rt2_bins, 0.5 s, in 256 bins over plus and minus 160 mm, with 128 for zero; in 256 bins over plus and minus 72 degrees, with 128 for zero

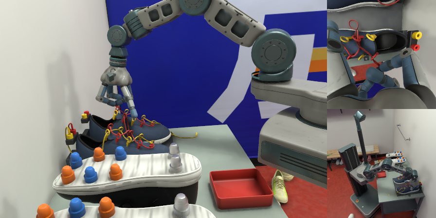R 671 284 124, 7 19 -98, 100 1 8, 82, tips 0 -124 137, 8 0 129, 0 -23 98, -8 0 129. Base. Camera -122 708 433, 72 -60 -34, -66 -75 -7

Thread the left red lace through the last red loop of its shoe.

0 109 91 171 128 129 97 125 128 128 128 128 128 128 128 128 128 128 128 128 128 128 128
